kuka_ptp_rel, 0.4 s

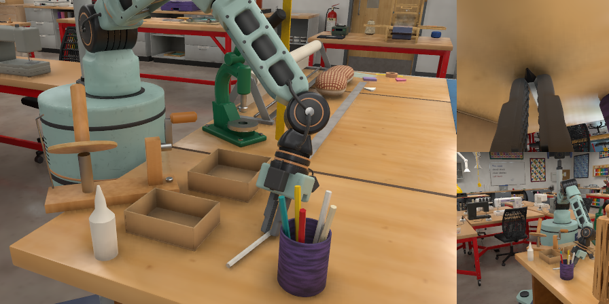R joints 74 62 13 78 -55 51 122, 203 -645 -5, -40 -24 -88, 51 -86 0, 8. Torso joints 255. Camera -94 -1212 415, 34 87 -37, 93 -36 1

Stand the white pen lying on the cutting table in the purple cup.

PTP_REL {A1 0.93, A2 -2.37, A3 0.86, A4 1.00, A5 1.49, A6 0.49, A7 -1.24}
GRIP(0.0)
